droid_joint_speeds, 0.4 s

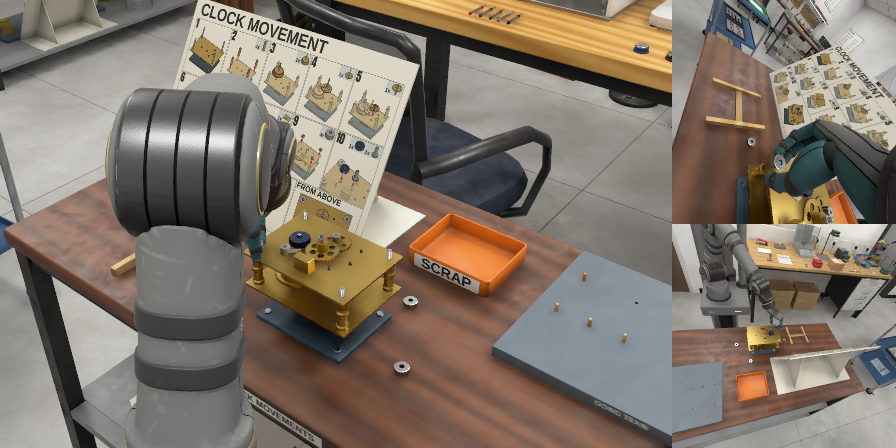R joints -22 10 14 115 9 21 -18, 410 286 117, -1 -2 -100, 70 71 -2, 22, tips 13 22 105, 20 57 106, 5 56 105. Torso joints 530. Base. Camera -143 -296 702, 63 52 -57, 63 -78 -1

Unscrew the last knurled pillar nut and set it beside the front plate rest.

[-1.58, 0.15, -1.28, -0.15, -1.40, 0.57, 2.80, 0.73, 0.000, 0.000, 0.000, 0.000, 0.000, 0.000, 0.000, 0.000, 0.000, 0.001, 0.000, 0.000, 0.000]
